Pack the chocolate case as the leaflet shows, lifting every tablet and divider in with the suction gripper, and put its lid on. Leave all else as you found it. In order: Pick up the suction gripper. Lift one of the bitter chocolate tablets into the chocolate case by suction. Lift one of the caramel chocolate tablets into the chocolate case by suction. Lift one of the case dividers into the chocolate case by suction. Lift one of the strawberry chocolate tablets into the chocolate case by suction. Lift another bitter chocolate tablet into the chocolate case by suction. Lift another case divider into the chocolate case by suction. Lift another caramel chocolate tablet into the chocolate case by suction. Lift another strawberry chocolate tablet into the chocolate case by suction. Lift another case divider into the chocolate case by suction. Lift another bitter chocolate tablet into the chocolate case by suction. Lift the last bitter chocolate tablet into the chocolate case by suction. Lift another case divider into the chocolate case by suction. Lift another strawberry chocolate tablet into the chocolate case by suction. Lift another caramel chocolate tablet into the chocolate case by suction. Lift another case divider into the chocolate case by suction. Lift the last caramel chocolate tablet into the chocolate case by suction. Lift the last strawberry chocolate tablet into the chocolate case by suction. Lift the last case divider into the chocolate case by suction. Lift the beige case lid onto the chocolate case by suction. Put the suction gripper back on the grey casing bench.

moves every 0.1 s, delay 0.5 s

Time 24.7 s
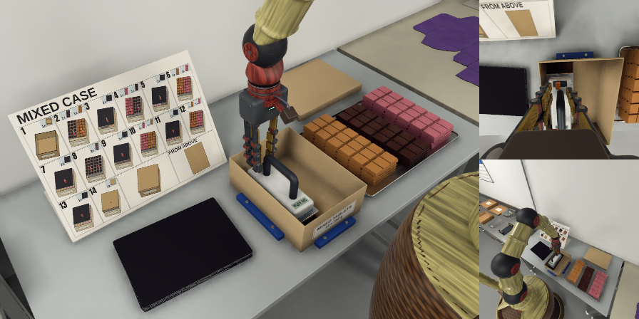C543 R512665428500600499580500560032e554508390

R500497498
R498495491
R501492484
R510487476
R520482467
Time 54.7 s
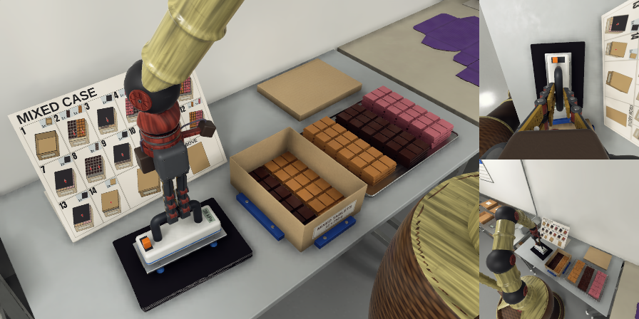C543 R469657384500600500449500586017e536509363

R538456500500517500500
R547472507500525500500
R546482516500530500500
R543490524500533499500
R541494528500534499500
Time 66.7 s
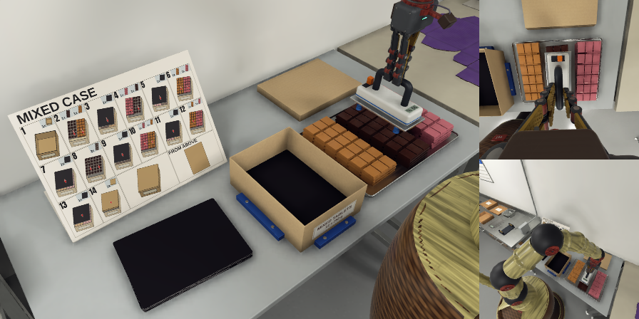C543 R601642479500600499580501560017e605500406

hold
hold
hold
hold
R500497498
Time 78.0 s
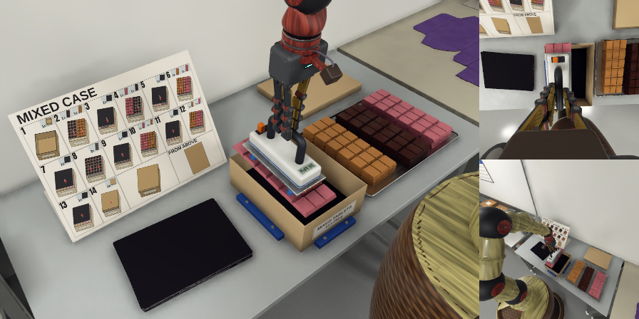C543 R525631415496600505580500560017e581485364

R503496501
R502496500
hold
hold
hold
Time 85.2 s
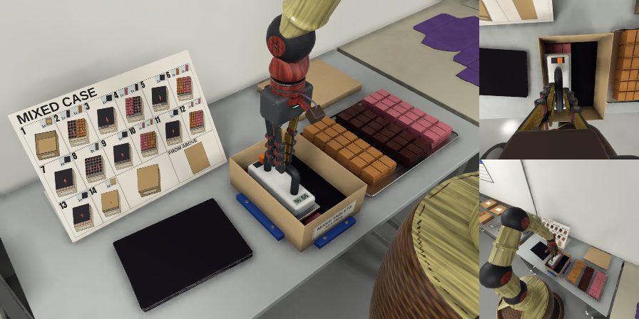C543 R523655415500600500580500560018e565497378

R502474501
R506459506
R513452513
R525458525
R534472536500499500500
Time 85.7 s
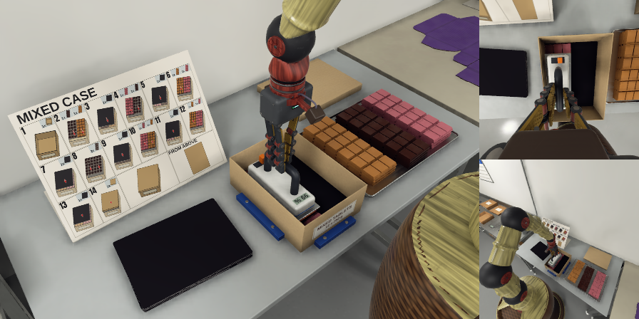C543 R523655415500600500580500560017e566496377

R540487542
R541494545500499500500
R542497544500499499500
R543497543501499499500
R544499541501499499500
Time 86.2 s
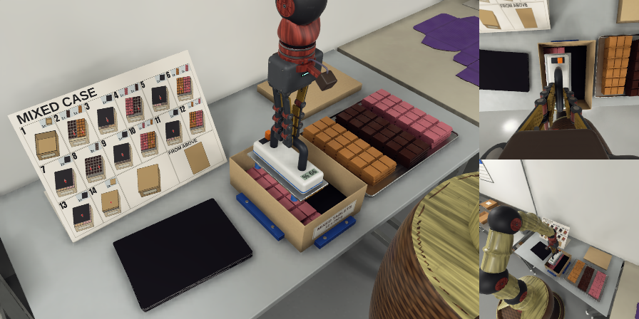C543 R530637422500600500580500560017e578488373

R545501541501498500500
R546504539
R547507538
R548512534501499499500
R548515530
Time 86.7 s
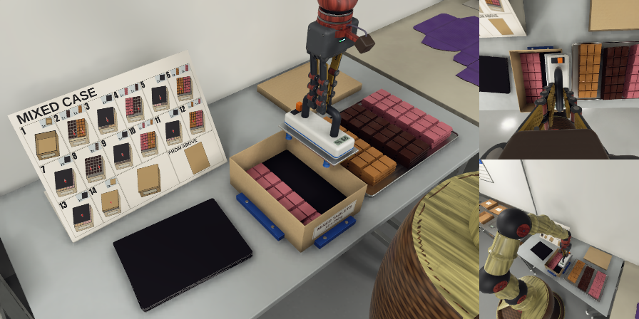C543 R550635444500600499579501562017e585489382

R546519522501498499500
R542520515
R532518507
R521512503
R509506500
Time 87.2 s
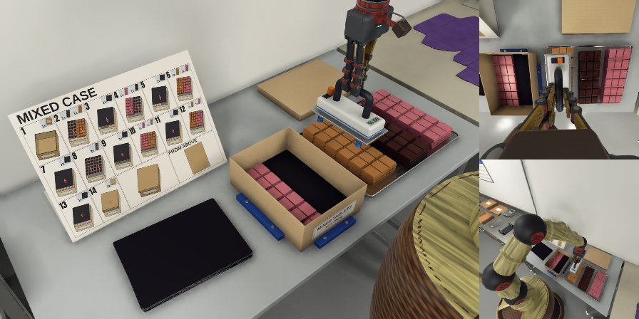C543 R570639461499600499577501563017e591493392

R502501499
hold
hold
hold
hold
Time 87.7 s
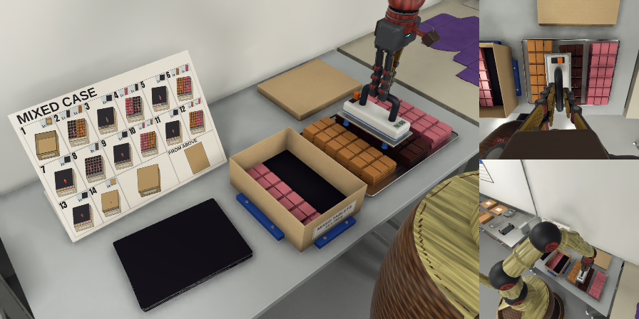C543 R589649469500600500576500565017e598500402

hold
R499497498
hold
R499497497
hold
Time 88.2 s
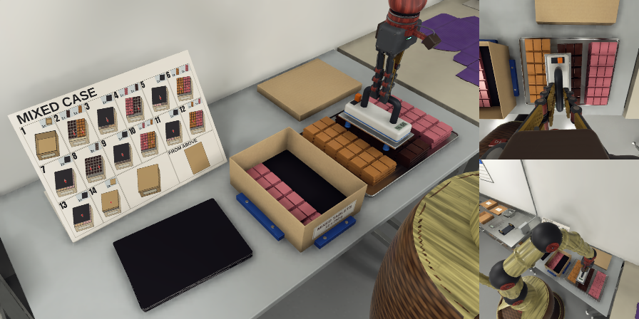C543 R589650469500600500576500565017e598500402

hold
hold
R507497505
R514497512500501500500
R520499516
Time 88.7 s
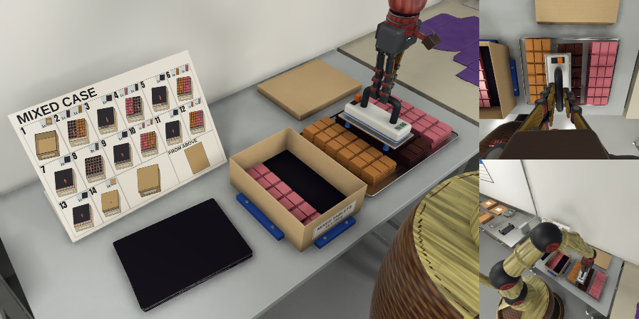C543 R589650469500600500576500565017e598500402

R519503515
R513506510501501500500
R504507502
R500503498501500500500
hold
hold
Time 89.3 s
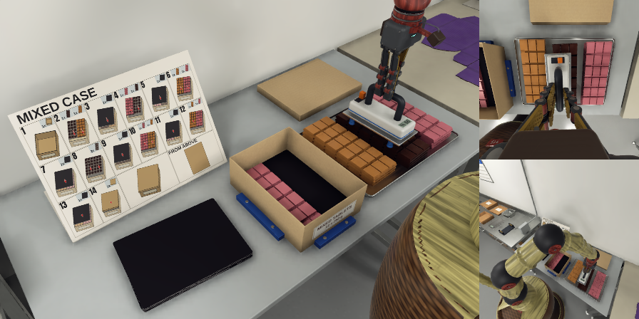C543 R595650474500600499577500564017e601502406

hold
R500497499500500500500
hold
hold
hold
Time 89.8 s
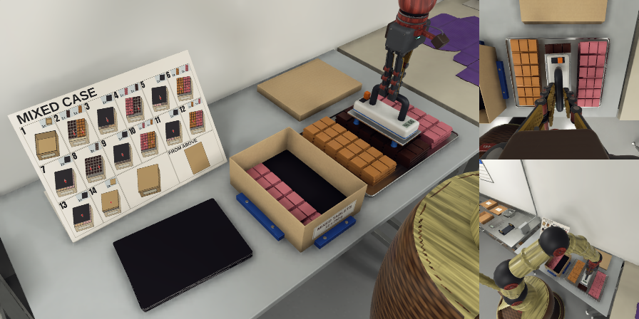C543 R597653476500600500577500564017e602504408

R500499499500500500515
hold
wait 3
R500498498
R496498502501500501500
R486500512504500503500
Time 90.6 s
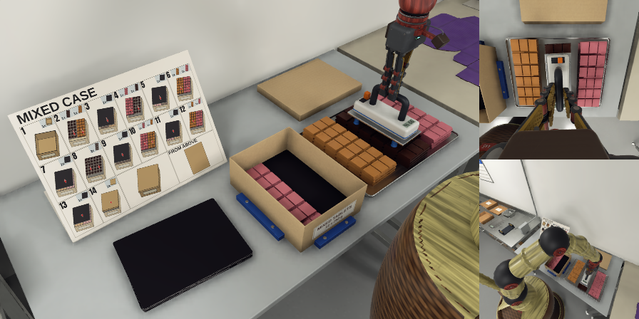C543 R597653476500600500577500564018e602504408

R477504521506500505500
R472507526507500506500
R472508524507500505500
R476508515505500504500
R483508505
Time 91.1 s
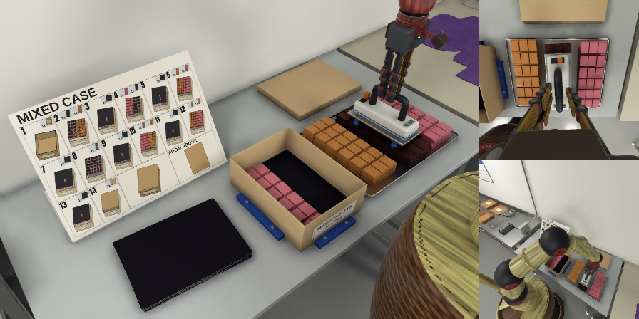C543 R596653477499600501577500564032e601504409

R491509499
R496508496
R496503496
R494502494
R493501493
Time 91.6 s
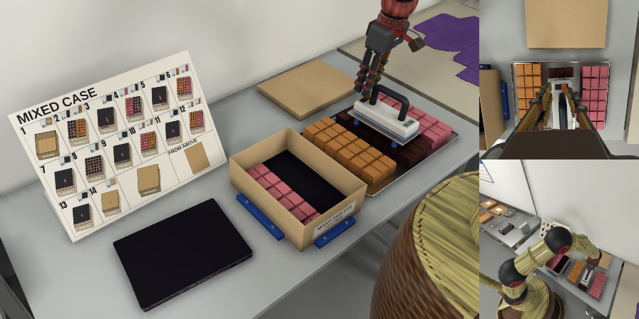C543 R583657488492599510577500564032e597509413

R494499494
R497495496
R503491500
R512489505
R519490504500500500500
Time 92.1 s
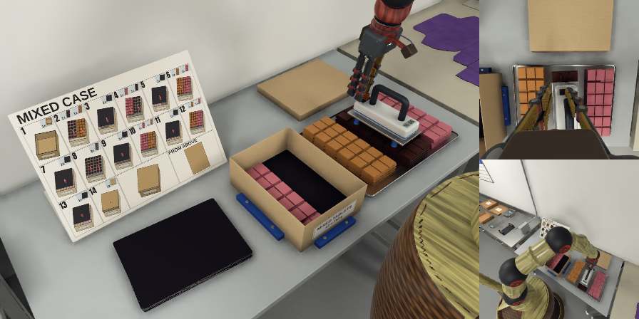C543 R581660487491599511577500564032e596510414

R524490494498500498500
R525490482495500496500
R525490473494500495500
R522492472494500494500
R517494476495500495500
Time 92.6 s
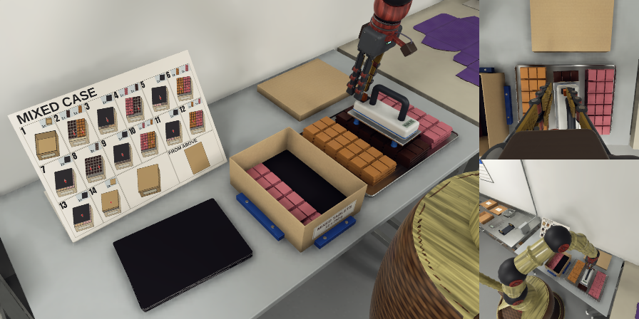C543 R581658487491599510577500564032e597509412

R511494485496500497500
R506497492
R502498497499500499500
hold
hold
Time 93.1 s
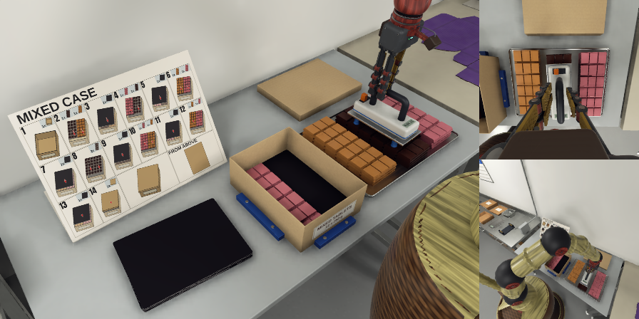C543 R593654479497600504577500564032e601505409

hold
hold
R500498499500500500477
hold
hold
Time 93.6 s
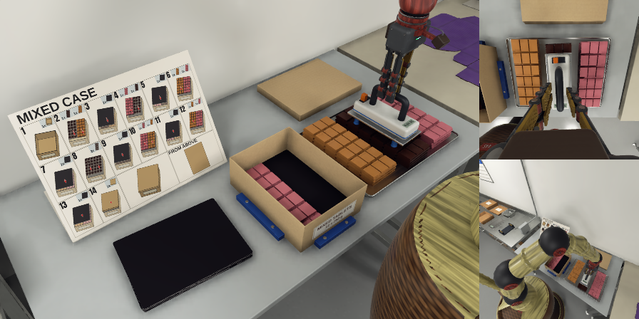C543 R597653476500600500577500564032e602504408

hold
hold
hold
hold
hold
hold
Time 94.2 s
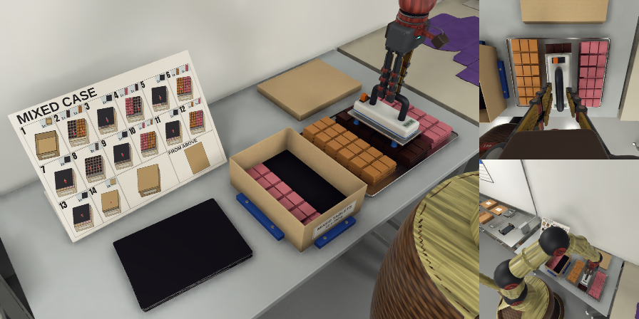C543 R596653476500600500577500564029e602504408

hold
R499494497
R496485495
R490474491
R478465482
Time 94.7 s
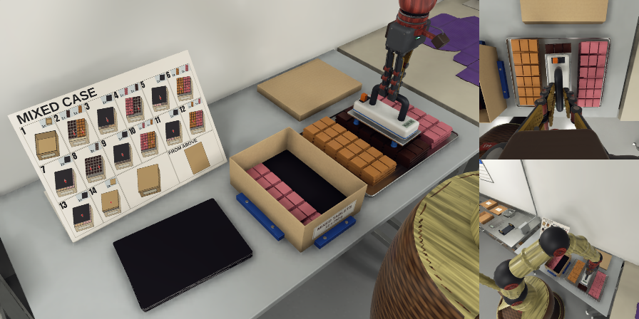C543 R597653476500600500577500564017e602504408

R466464471
R458469465500501500500
R455476463
R455481462501501501500
R455482461501501502500
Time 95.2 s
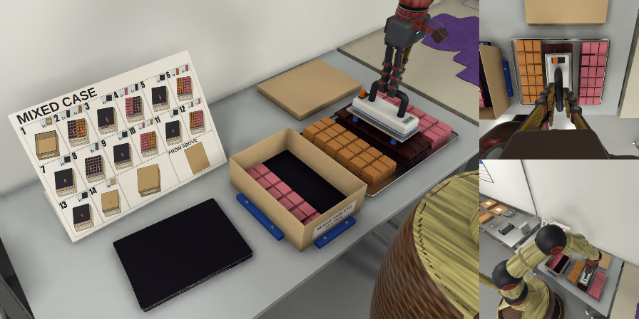C543 R592646472500600500577500564017e600499401

R455481460501501502500
R455481459501501502500
R455481460501501501500
R456484461501501502500
R458488463501501502500
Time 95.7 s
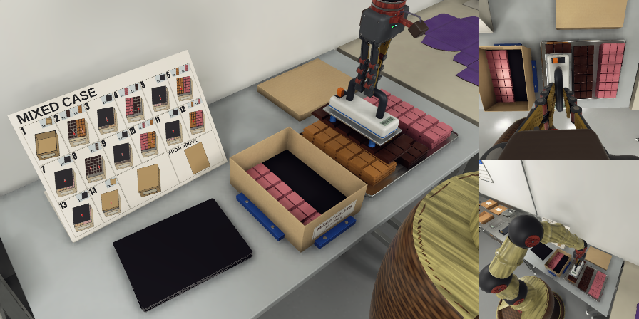C543 R570635454499600502578499562017e593489384

R464495468501501502500
R477502477501500502500
R489506488
R498504495
R500500500
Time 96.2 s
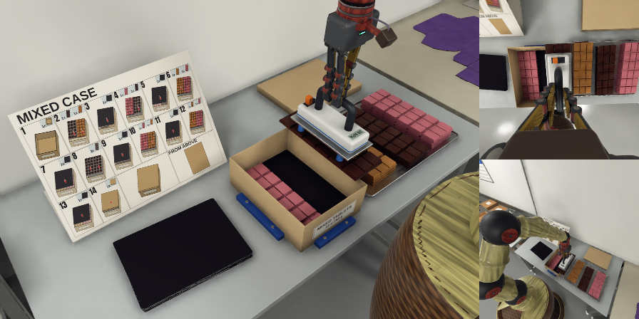C543 R550629436498600504579499561017e589485371

hold
hold
hold
hold
hold
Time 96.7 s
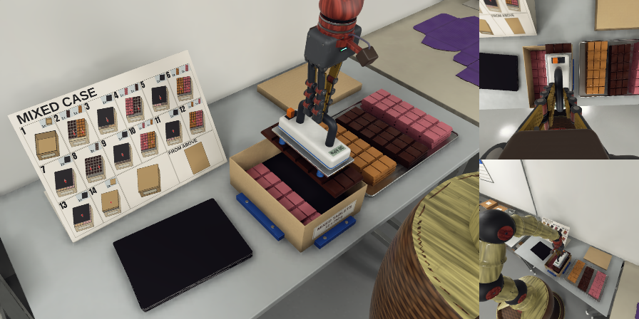C543 R541631427496600505579500561017e587485367

R503497500
R503497501
hold
hold
hold
R502501499
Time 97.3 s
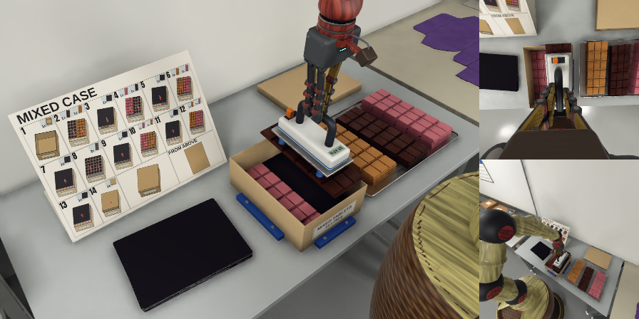C543 R541631428496600505579500561017e586485367

R503505499500501501500
R504507499
R504505500
R506503499
R507503498
R505506499499500499500
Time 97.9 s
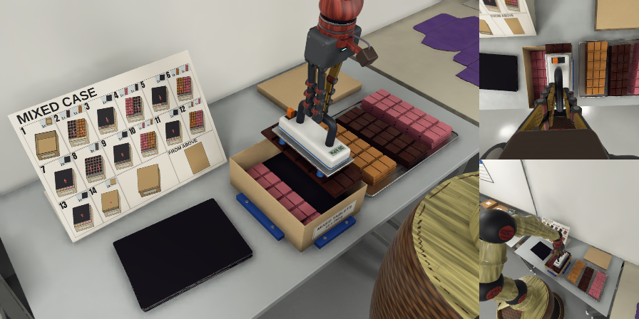C543 R542632428496600505579500561017e586485368

R501511502498500498500
R498521504497500497500
R497529505496500497500
R498531504497500498500
R499527502499500499500
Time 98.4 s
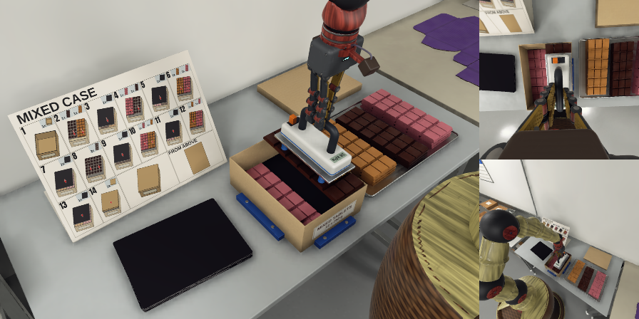C543 R544637427495600505580501560017e585487370

R501518499
R502509498
R501501499
hold
hold
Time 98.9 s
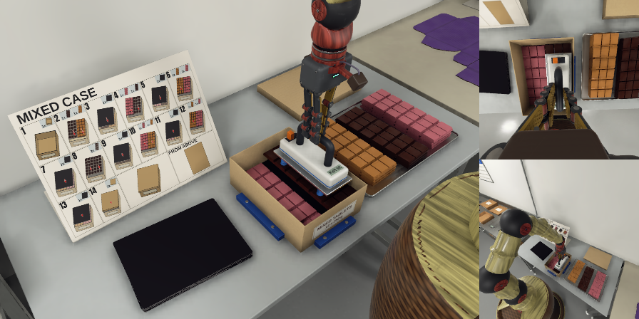C543 R542649430499600500580501560017e578493381

R501497500
hold
hold
hold
hold
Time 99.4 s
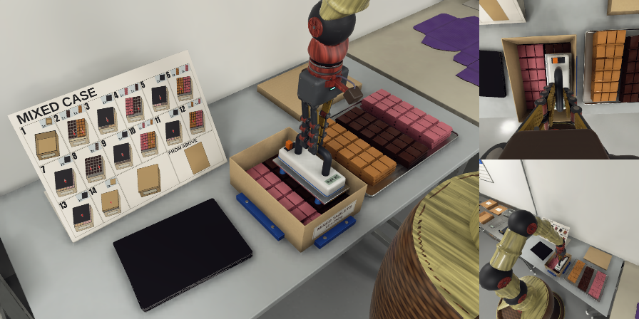C543 R542655429500600500580501560017e575497385

hold
hold
hold
R501498499500500500515
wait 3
R502499500
hold
R500501503
R491505513
R482511525
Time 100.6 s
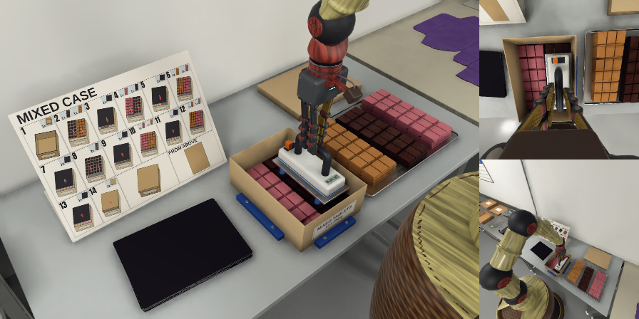C543 R542655429500600500580501560027e575497384

R476515533
R477517533
R483514528501500500500
R491509519
R500503511
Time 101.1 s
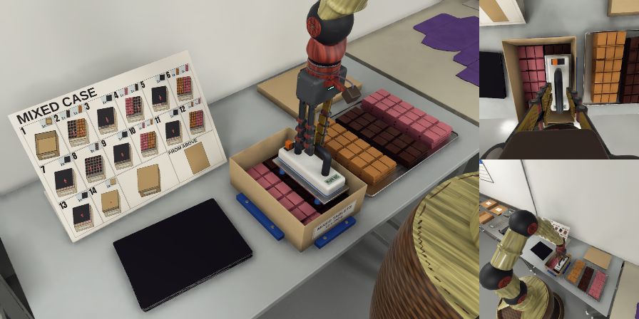C543 R539656433500600500580500560032e572500389

R506500506
R508499505
R507499504
R502498500
R498496494
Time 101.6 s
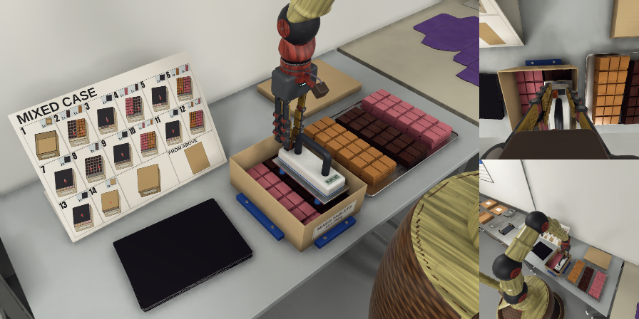C543 R530664447501600499580500560032e565508398

R499493486
R505489479
R516484469
R524480464
R527481465
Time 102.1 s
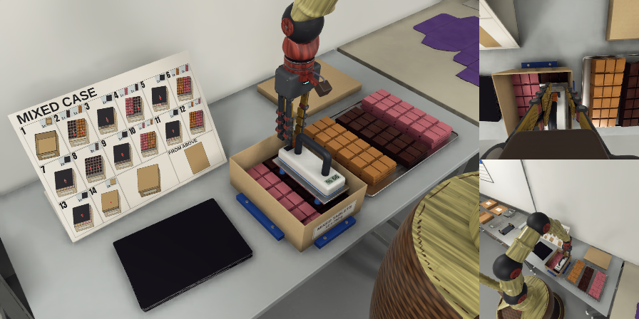C543 R532664448500600500580500560032e566508398

R522485472
R513492485
hold
R501499501
hold
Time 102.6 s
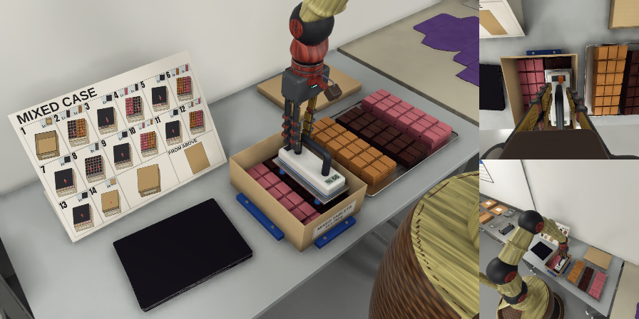C543 R536658437500600501580500560032e571501390

hold
R502498498
hold
R501498498
hold
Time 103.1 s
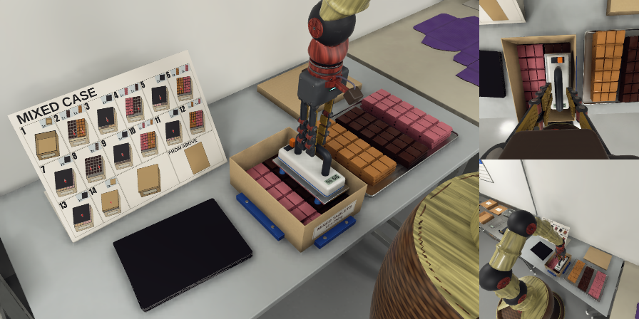C543 R542655430500600500580500560032e575497385

hold
hold
R502498500500500500477
hold
hold
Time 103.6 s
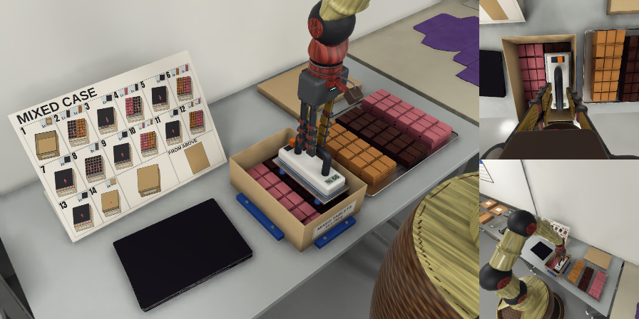C543 R542655429500600500580500560032e575497384

hold
hold
hold
hold
hold
R501497500
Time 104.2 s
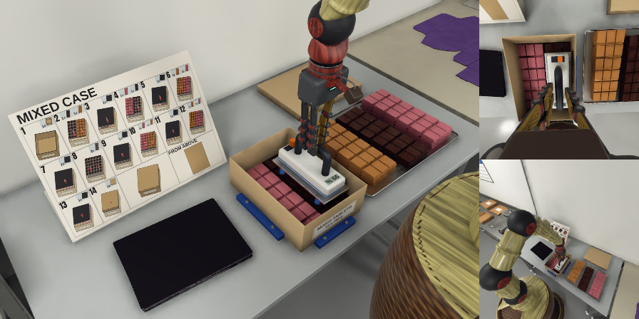C543 R542655429500600500580500560018e575496384

R501488500
R501475499
R499458498
R495448494
R483450485500497500500
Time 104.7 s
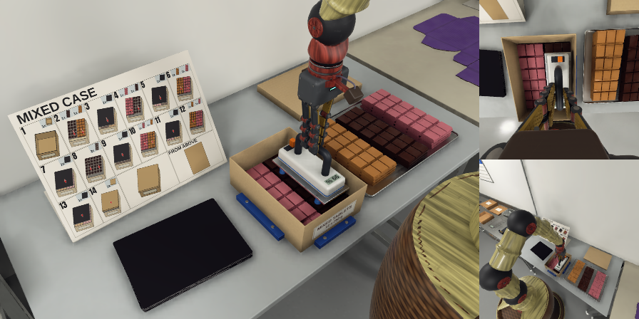C543 R542655429500600500580500560017e575496384

R471462476500493500500
R461478468500484500500
R456489464500476501500
R455495463499470501500
R457497463499468501500
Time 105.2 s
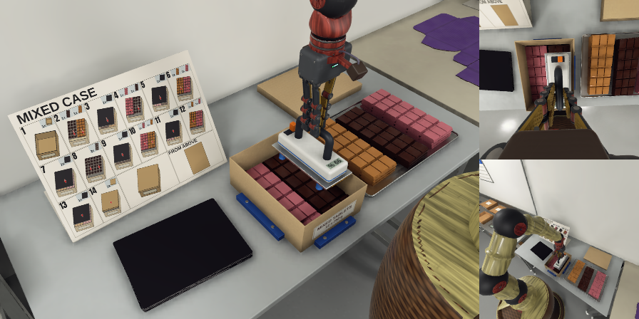C543 R541638427500600500580500560017e580489376

R458498464499467501500
R457500465499467501500
R456503466499467501500
R455506468500467501500
R455511470500467501500
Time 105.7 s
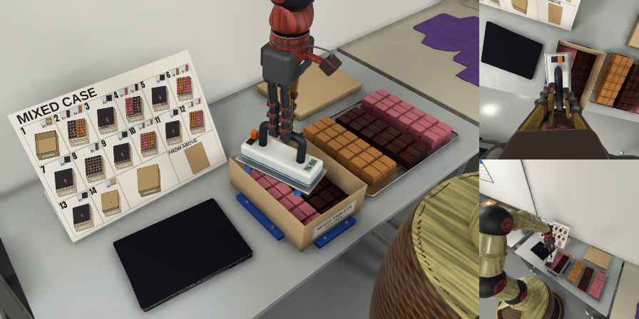C543 R518631409501600500548499588017e575486364

R454516473499467501500
R455522477499467501500
R456526481499470501500
R461530487500478501500
R466531492500486501500
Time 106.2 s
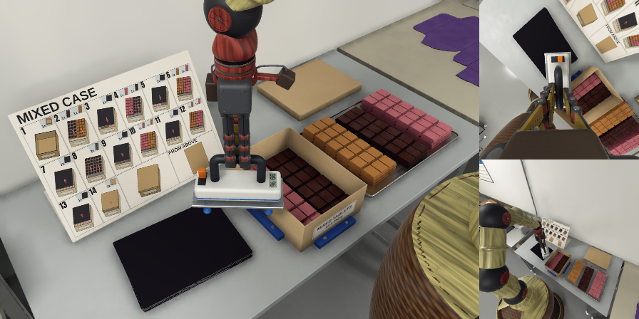C543 R498633394501600501499499600017e566489362

R476526497500493502500
R486517499
R495506500500499501500
hold
hold
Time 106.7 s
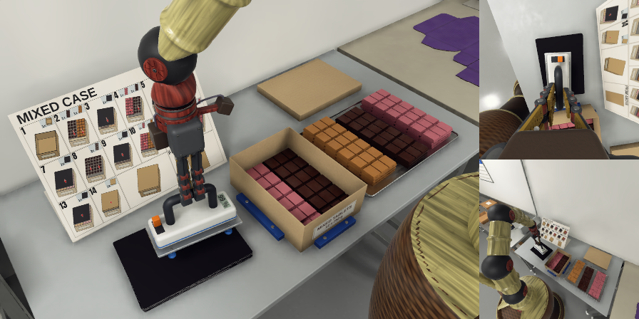C543 R474649384501600500452500587017e542503362

hold
hold
hold
hold
R501497501
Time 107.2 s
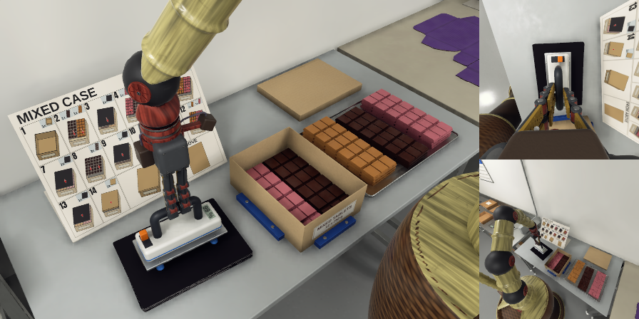C543 R470654384500600500449500586017e538507362

hold
R501497501
hold
hold
R502498500
R502503501
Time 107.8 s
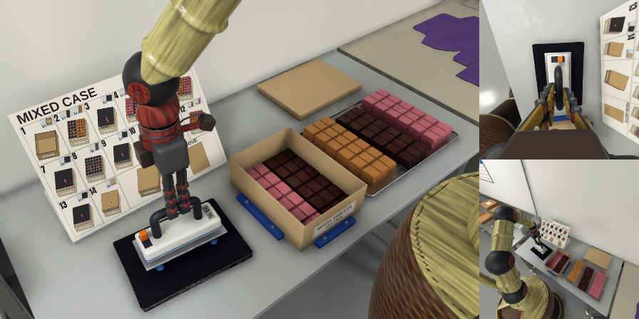C543 R470654384500600500449500586017e538507363

R502507501
R502508501
R501505500
hold
hold
hold
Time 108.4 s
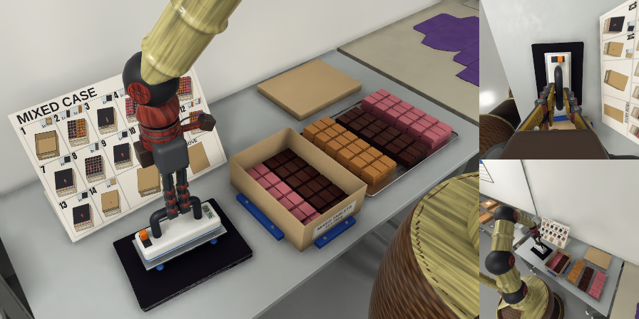C543 R470655384500600500449500586017e537507363

hold
R501497500500500500500
hold
hold
hold
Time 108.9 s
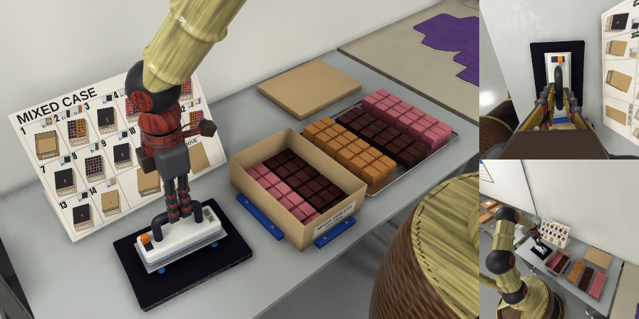C543 R470658384500600501449500586017e536509363

hold
hold
hold
hold
hold
hold
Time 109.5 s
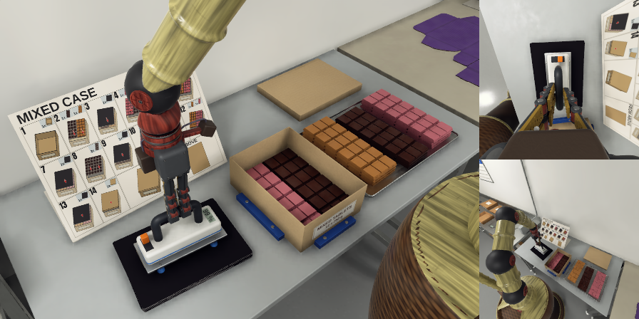C543 R470658384500600500449500586017e536509363

hold
hold
R502498500500500500514
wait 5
R500499498
R489501491498500503500
R477504483496500506500
R469507478495500508500
R469509476495500508500
